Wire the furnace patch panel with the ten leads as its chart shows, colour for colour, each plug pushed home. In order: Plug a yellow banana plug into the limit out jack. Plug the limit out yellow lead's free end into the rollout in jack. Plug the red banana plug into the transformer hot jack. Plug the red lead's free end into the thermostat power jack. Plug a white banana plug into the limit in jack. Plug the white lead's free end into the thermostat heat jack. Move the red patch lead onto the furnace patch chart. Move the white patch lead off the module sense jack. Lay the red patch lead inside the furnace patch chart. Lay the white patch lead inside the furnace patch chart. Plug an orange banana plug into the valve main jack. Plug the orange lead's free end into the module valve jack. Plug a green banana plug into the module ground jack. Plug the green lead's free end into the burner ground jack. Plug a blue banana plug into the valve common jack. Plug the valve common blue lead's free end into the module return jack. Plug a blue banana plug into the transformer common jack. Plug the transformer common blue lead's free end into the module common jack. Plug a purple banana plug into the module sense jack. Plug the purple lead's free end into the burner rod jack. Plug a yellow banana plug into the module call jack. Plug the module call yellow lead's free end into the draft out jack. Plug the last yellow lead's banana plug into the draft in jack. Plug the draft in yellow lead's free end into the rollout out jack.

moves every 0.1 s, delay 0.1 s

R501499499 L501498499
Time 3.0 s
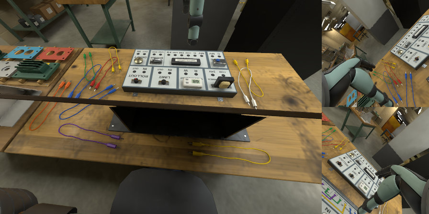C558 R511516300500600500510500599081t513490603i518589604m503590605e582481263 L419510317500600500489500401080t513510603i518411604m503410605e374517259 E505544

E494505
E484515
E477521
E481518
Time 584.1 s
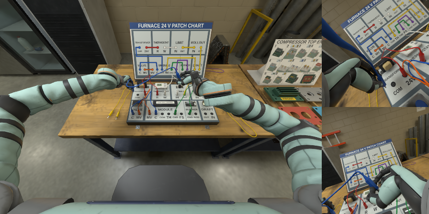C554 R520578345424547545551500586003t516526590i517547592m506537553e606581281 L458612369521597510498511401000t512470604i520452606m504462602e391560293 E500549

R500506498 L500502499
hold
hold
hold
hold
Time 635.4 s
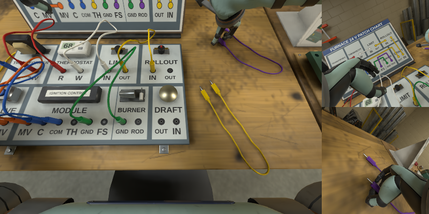C571 R556575340500600500588500547011t515523591i515556591m505537562e592510284 L457523306535592516505516401036t513485604i520436605m505436605e375513255 E500549

Rt500502500i500496501
Rt500503500i501495500
Rt500503500i501495500
Rt500503500i501495500
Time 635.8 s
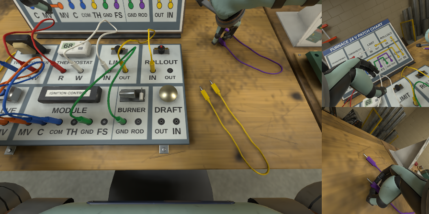C571 R556575340500600500588500547006t515525591i515551592m505537562e592510284 L457523307535592517505516401036t513485604i520436605m505436605e375513255 E500549

Rt500499500i500499500
Rt500501498i500498498m500500499
Rt501504497i501496497m500500497
Rt501507497i501495497
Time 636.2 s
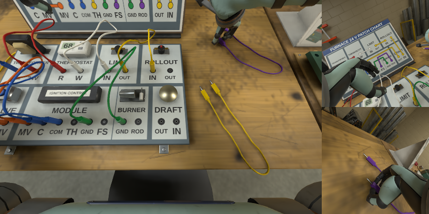C571 R556575340500600500588500547005t514525590i515549591m505537562e592510284 L457523307535592516505516401036t513485604i520436605m505436605e375513255 E500549

Rt501506498m500500497
Rt500506498i500495499m500500497
Rt500506498
Ri501494498m500500497
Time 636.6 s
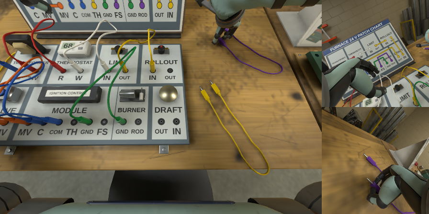C571 R556575340500600500588500547003t515527590i515548591m505537558e592510284 L457522306535592517505516401036t513485604i520436605m505436605e375513255 E500549

Rt501507497
R500498499
R500494499t501508497i501494498m500500498e498498500 L501494498e500498502
R501488498501500500500e497491498 L500488497501500500500e501492499
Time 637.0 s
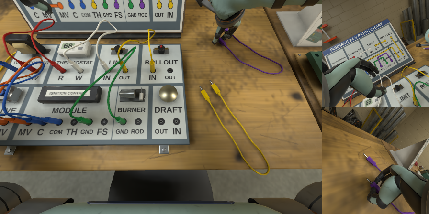C571 R556575340500600500588500547003t515527590i516548591m505537556e592510284 L457523307535592516505516401036t513485604i520436605m505436605e375513255 E500549

R501482497e495483496 L500483496e501485496
R500478498t501507497m500501498e493479495 L501479496e501480496
R500474499e492475494 L501475497e502475495
R501473498501499500500e493476494 L501473498e503476497
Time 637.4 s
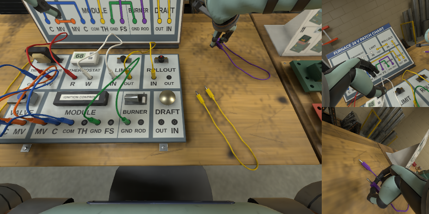C568 R556576345500600501588500547003t515527590i516548592m505537553e590512287 L457524311536592517505517402036t513485604i520436605m505436605e376516258 E500549

R501477499e494481495 L501477499e502480498
R500479500500500500500e493482496 L501480500501500500500e501480497
R500479499e492480496 L500479500e501478495
R500477498e493479495 L500476498e502476495
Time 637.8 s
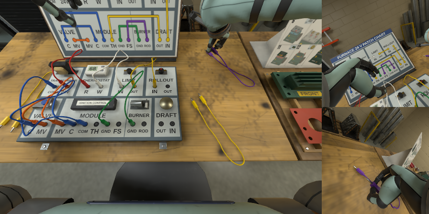C564 R556578352500600501588499547003t515527590i516548592m505538553e588514291 L457527318536592518505517402036t513485604i520436605m505436605e376518263 E500549

R501479498e493482496 L501478498e502478497
R501478499e493482496 L501478499e502479498
R501478500e493481495 L501478500e502478497
R500479499e493482496 L500478500e502478497
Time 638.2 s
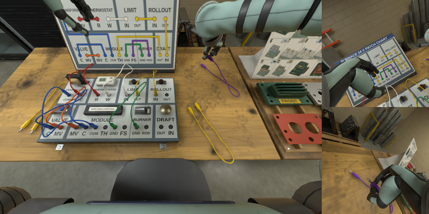C561 R556582360500600501588499547003t515527590i516548592m505538553e585517296 L457530325536592518505517402036t513485604i520436605m505436605e377521267 E500549

R500479499e493482496 L500479499e502478497
R500477499e493482496 L500478499e503478497
R501479499e494484496 L501479499e503480498
R501482499e495486497 L501481500e503481499
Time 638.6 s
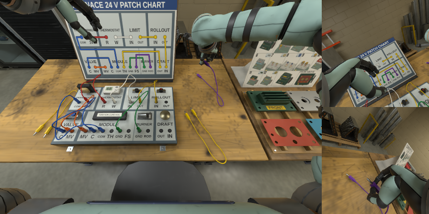C558 R556585366500600501588499547003t515527590i516548592m505538553e583520300 L457533332536592518505517402036t513485604i520436605m505436605e378522271 E500549

R501481499e494486497 L501480500e503480498
R501480499500500500500e494486497 L501480499499500500500e503481499
R500481499e494487497 L500481499e503482499
R500481499e495488497 L500481500e502483499
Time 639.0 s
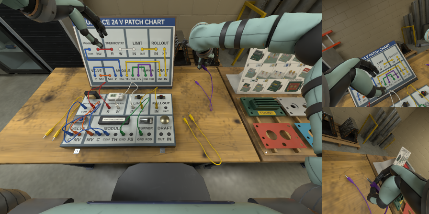C555 R556587371500600500588500547003t515527590i516548592m505538553e581523303 L457535337536592517505516401036t513485604i520436605m505436605e379524275 E500549

R501483499e495488497 L501482500e502482499
R501484499e494488498 L501484500e502481498
R501489499500500500500e495493499 L501488499e501486499
R500495499e497500500 L501494499e502494501
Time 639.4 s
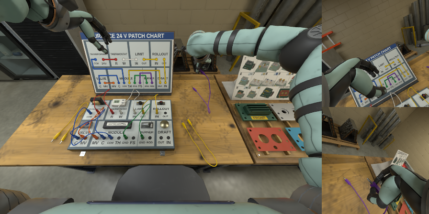C553 R557591376500600500588500547003t515527590i516548592m505538553e579527306 L457538342536592517505516401036t513485604i520436605m505436605e380525278 E500549

L500498500
hold
R501496500 L501496500500500500500
hold
